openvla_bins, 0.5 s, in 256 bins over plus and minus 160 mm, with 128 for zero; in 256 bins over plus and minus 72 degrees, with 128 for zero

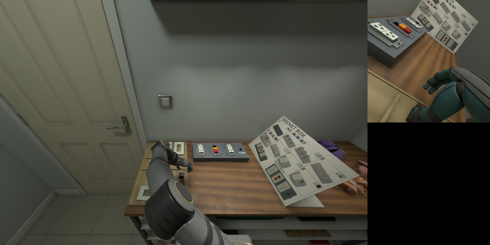R 0 261 690, 2 73 68, 99 9 -13, 37, tips 13 14 104, 20 64 105, 5 64 105. Base. Camera 677, 0 -82 -57

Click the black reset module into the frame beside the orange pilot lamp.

124 136 128 128 128 128 116 128 128 128 128 128 128 128 128 128 128 128 128
